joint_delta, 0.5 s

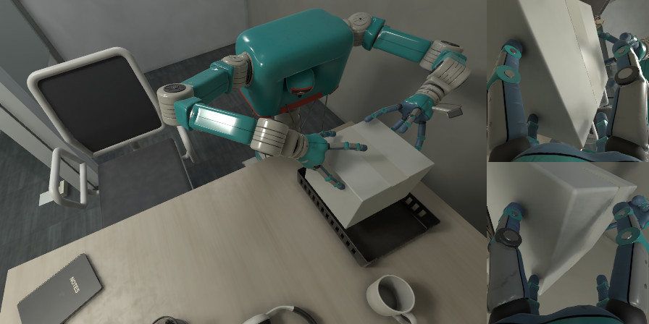R joints 100 77 -81 92 -35 53 147, 553 -196 252, 22 77 -60, 45 46 77, 126, tips 0 -72 123, 73 0 123, 0 73 123, -73 0 123. L joints 81 42 -48 91 -77 47 0, 555 -19 245, 20 -88 -42, 42 -31 85, 126, tips 0 73 123, 74 0 123, 0 -75 122, -73 0 123. Torso joints 286. Camera 821 -519 753, -59 17 -79, 41 90 -11

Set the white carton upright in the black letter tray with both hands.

R503477499517497465516491t500516504i500500500m500500500r525500506 L476508521506526498463493t500500500i481500505m500532507
